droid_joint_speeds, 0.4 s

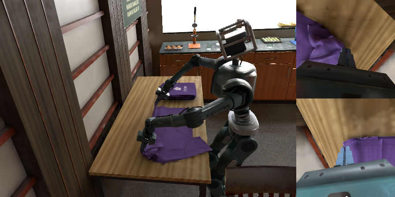R joints 85 53 -112 93 -128 42 -29, 579 -304 865, 55 0 -83, -83 -1 -55, 4. L joints 89 45 -115 80 80 -49 140, 588 303 862, 34 0 -94, 93 14 33, 4. Torso joints 425. Base. Camera 296 1410 1811, 18 -87 -46, -98 -16 -7

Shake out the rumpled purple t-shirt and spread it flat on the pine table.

[-0.09, -0.05, 0.01, -0.10, -0.10, -0.09, 0.07, 0.97, -0.09, -0.11, 0.03, -0.21, 0.06, 0.05, -0.11, 1.00, 0.000, 0.000, 0.000, 0.000]
